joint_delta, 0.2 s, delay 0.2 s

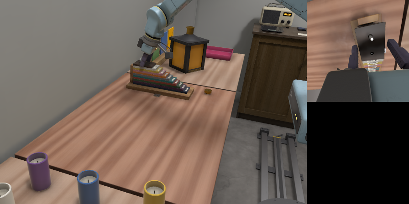R joints -4 56 -12 78 12 35 -27, 736 -28 112, 31 0 -95, 1 -100 0, 62. Torso joints 541. Base. Camera 357 951 459, 28 -85 -44, -94 -34 5

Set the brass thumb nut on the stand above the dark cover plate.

R524430524593474510440500 B500500500
